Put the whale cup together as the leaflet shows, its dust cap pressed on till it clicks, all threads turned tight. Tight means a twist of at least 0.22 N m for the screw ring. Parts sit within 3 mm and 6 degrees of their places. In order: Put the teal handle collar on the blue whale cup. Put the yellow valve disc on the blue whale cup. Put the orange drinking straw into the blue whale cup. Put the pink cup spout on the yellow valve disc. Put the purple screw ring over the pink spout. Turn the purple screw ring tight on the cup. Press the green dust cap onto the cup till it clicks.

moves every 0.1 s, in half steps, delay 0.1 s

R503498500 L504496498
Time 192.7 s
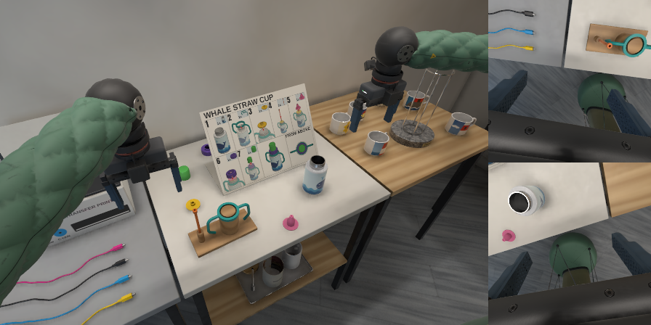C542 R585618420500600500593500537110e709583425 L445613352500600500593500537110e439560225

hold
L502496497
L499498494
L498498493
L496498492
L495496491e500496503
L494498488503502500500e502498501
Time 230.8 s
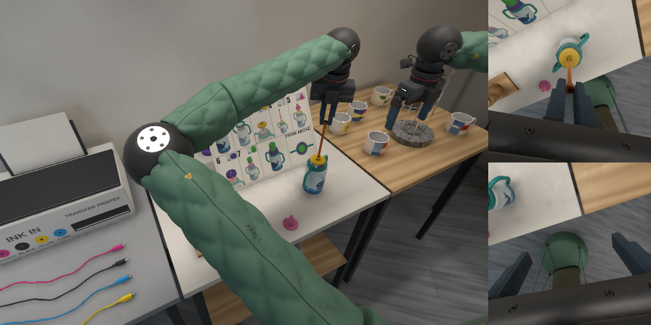C542 R610618421500600500593500537110e733588416 L554619425500600500598500480012e460578343

hold
L500528497
L500562497e494536511
L500592497e491546511
L500600497e492554514
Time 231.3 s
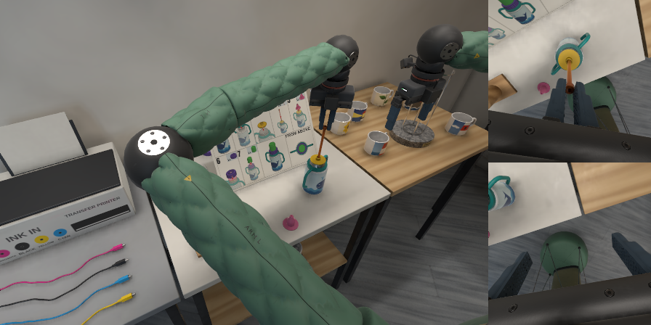C542 R610617421500600500593500537110e733588416 L555625425500600500598500480012e459581343

L500600497e493558515
L498588499e495552514
L498564496e497540510
L500538497e500530510
L500518497e499516504
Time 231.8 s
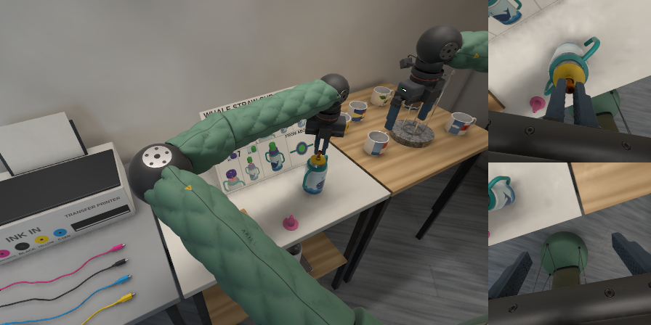C542 R610618421500600500593500537110e733588416 L554650425500600500598500480012e457593345

hold
hold
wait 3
L498498499500500500516
hold
hold
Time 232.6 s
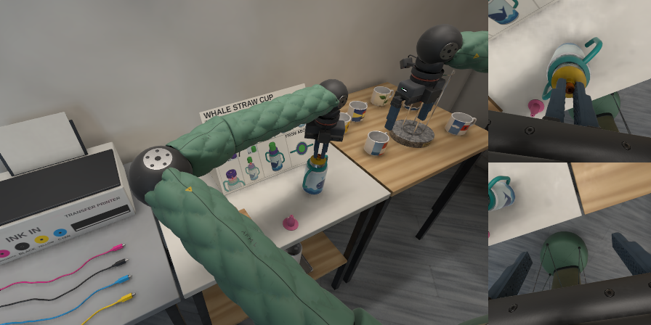C542 R610617421500600500593500537110e733588416 L554651426500600500598500480012e457593345

hold
hold
hold
L498484493
L494464488500496500500
L480458467501492498518
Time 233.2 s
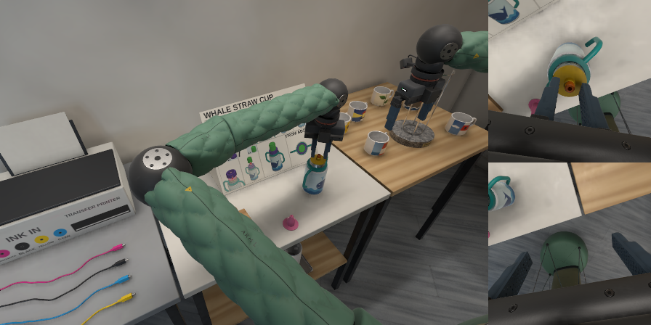C542 R610618421500600500593500537110e733588416 L554648425500600500598500481028e457592344

L462474435500488500500
L444502409500488500500e444506429
L442526402500490500500
L442544405500490500500
L447558408498490499500
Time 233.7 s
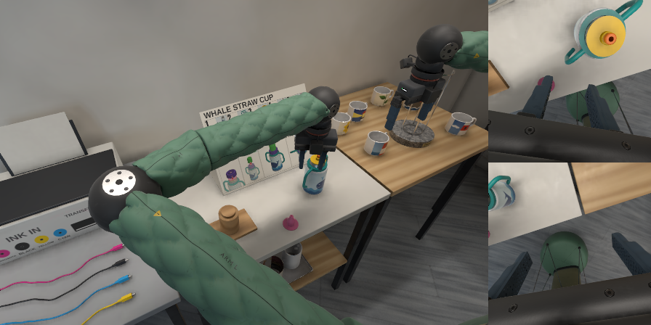C542 R610617420500600500593500537110e733588416 L541650404500600501600500490046e442593326

L452568418498492499500
L454580422499492502500e457546434
L462576435499494502500e469542448
L473562454500496500500e480536464
L487536475500498500500
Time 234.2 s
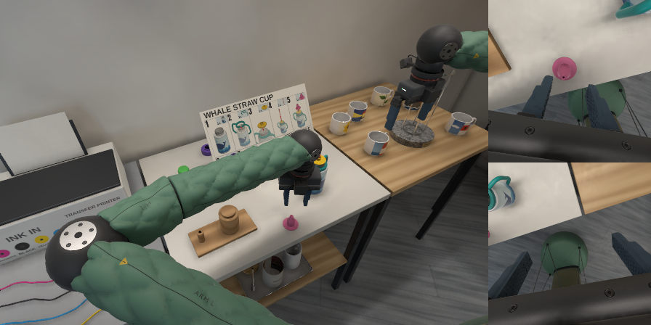C542 R610617421500600500593500537110e733588416 L531669387500600500600500496046e432603310

L494516488
hold
L501496498
hold
hold
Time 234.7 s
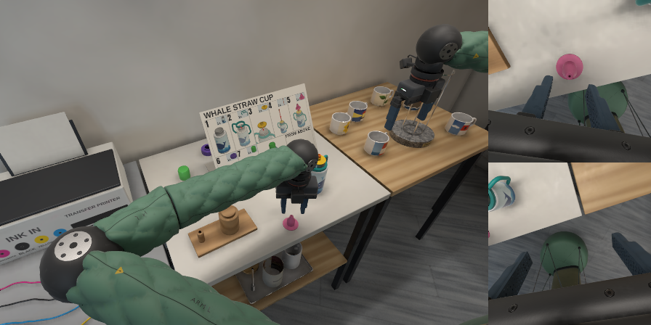C542 R610617421500600500593500537110e733588416 L530671386500600500600500497046e431604308

L500520500
L500542500
L500556500
L499556502e501526511
L500550500
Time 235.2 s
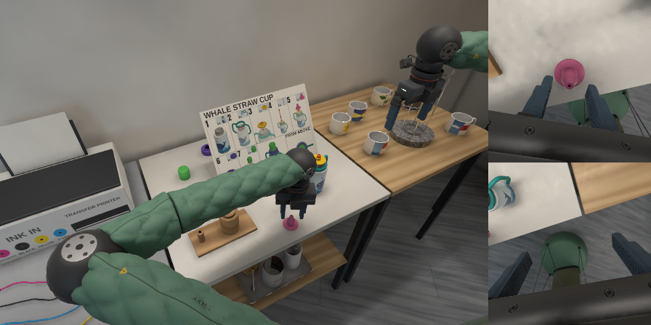C542 R610617421500600500593500537110e733588416 L530680386500600500600500497046e431608309

L501538498
L501520498
hold
hold
L500498497500500500475
hold
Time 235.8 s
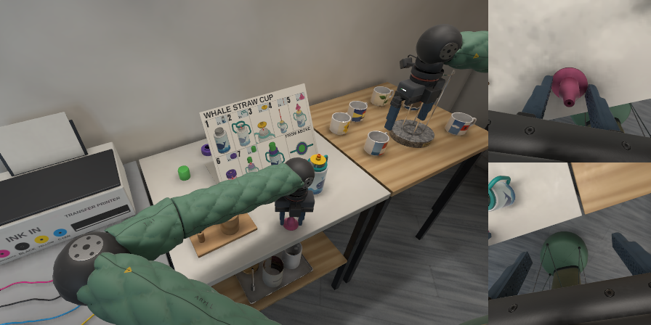C542 R610617421500600500593500537110e733588416 L530687387500600500600500497046e432612311

hold
hold
hold
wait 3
L501466498
L502432501
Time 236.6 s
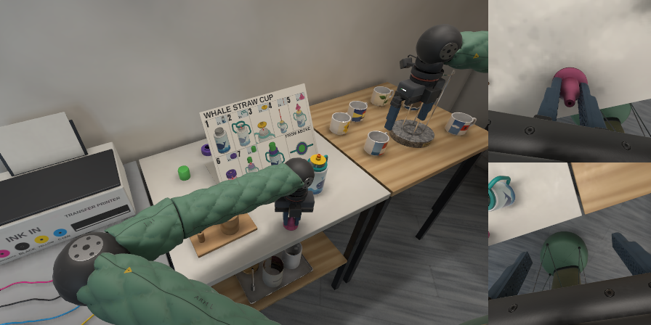C542 R610617421500600500593500537110e733588416 L530687387500600500600500497024e432611310

L505404509
L514394518e512450517
L524392534e525448540
L531404549e531452552
L540416563
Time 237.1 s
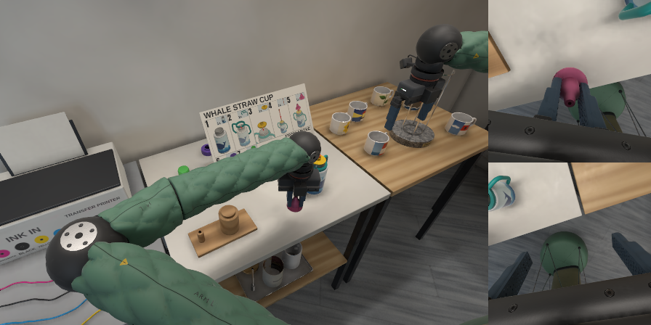C542 R610617421500600500593500537110e733588416 L532665391500600500600500497024e434601313

L545426573
L550434579
L553446581
L554460584e562480583
L554472584e563486582
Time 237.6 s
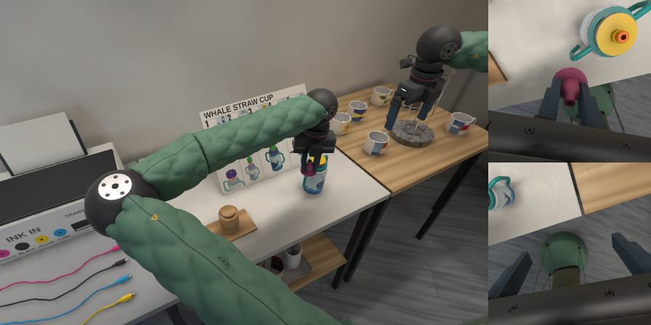C542 R610618421500600500593500537110e733588416 L544647410500600499600500497024e446592331

L545486570e553494566
L531496549
L513500523
hold
hold
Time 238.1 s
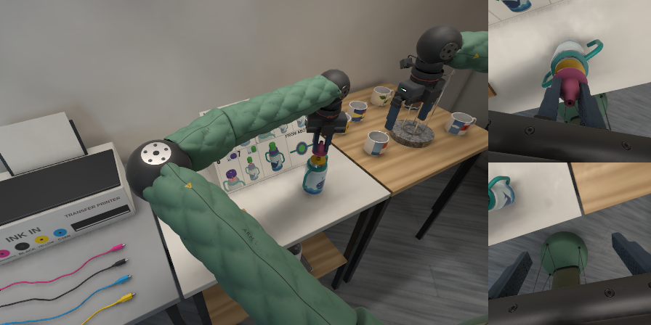C542 R610618421500600500593500537110e732588416 L554644425500600499600500497024e457588344

hold
L500516497
L500534497
L498540496
L498532496
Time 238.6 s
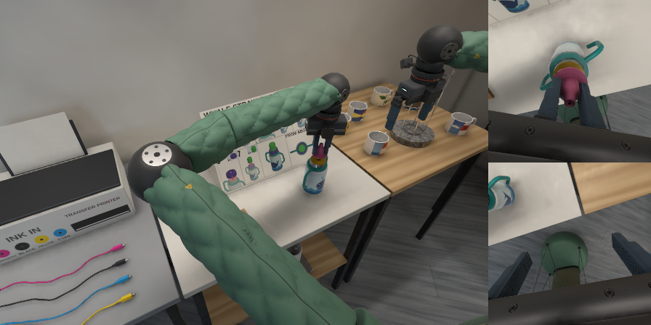C542 R610618421500600500593500537110e733588416 L555649425500600500600500497024e457592345

L500516497
L500506497
L500498497
hold
L500496497500500500516
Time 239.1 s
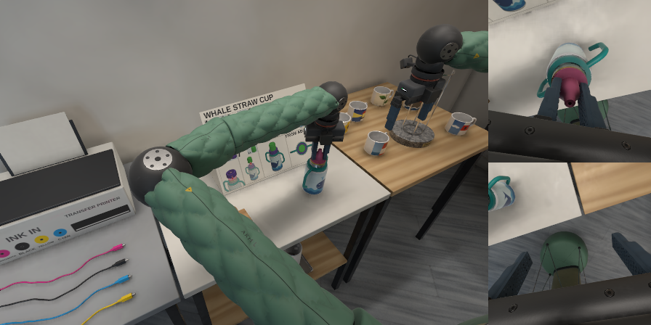C542 R610617421500600500593500537110e733588416 L554653425500600500600500497024e457593345

hold
hold
hold
L498494499
L497470498
L493442502e506478499
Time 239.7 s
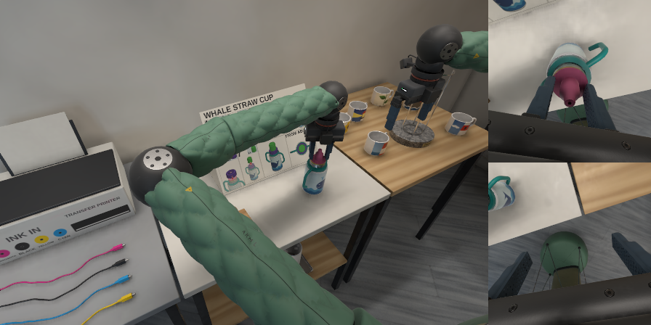C542 R610618421500600500593500537110e733588416 L554651425500600500600500497040e457592345

L474420518503502500500e503468492
L452416533500506500540
L429420546500506500500
L419432556500504500500
L415442561500504500500
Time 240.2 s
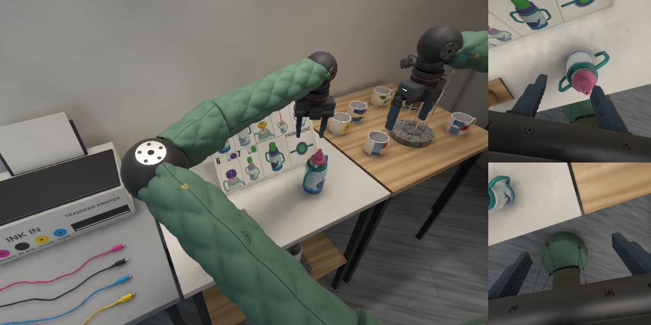C542 R610617421500600500593500537110e733588416 L541632435500600500600500493080e456585342

L417446562500504500500e508492506
L414446563502504501500e511490509
L414448563502504501500e515492514
L411452563502504501500e520498523
L410456564e523498526
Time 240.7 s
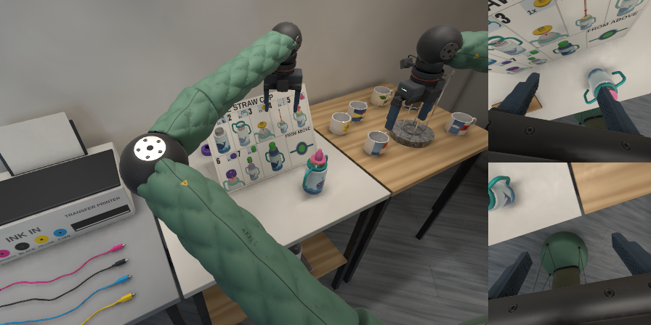C542 R610617421500600500593500537110e733588416 L520619452501600500599499490080e458582343

L408458563502502501500e528498529
L410458564502504501500e535496537
L411458563502504501500e541496545
L415460561502504501500e546498545
L429466549
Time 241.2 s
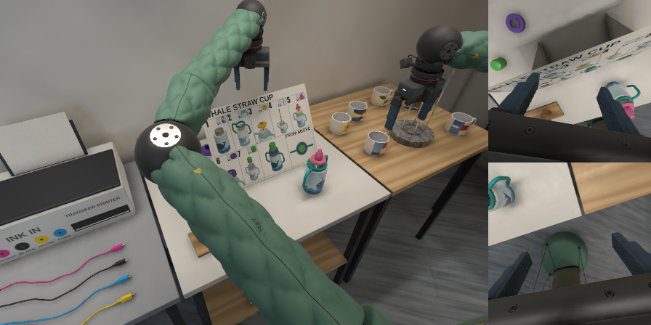C542 R610618421500600500593500537110e733588416 L497609469501600500599499487080e465580349

L449476534502502501500
L475486516
L489494504
L500496497
hold
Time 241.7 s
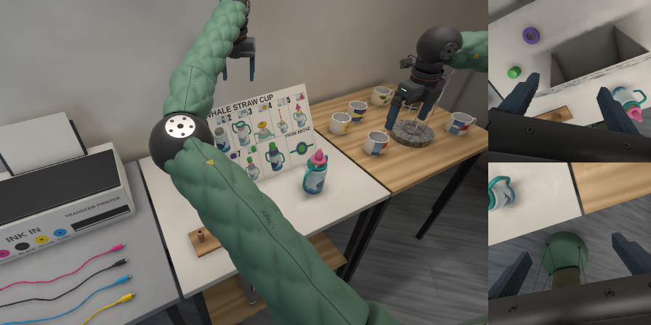C542 R610617421500600500593500537110e733588416 L490606474500600500599500486080e468579352

hold
hold
B500502499
B501510495
B503521490
L494498495 B504532484
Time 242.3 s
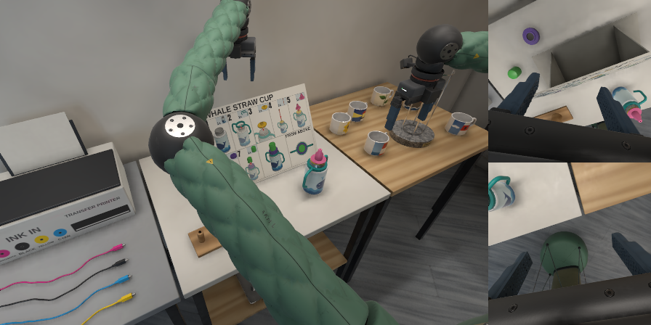C542 R610618421500600500593500537110e732588415 L491606475500600500599500485080e467579352

B506542479
B507550475
B508557472
B509563469
B510567467
